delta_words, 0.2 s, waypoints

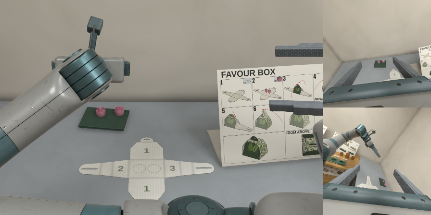R 241 403 720, -94 17 31, 22 -39 89, 128. L -146 441 834, -10 41 91, 100 5 9, 118. Camera 862, 1 55 83, 100 -2 0

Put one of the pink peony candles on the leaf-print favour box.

R left 17 down 47 away 24 tipnear 4 cw 1 tipright 4 L left 12 down 28 away 51 tipnear 2 cw 5 close 8
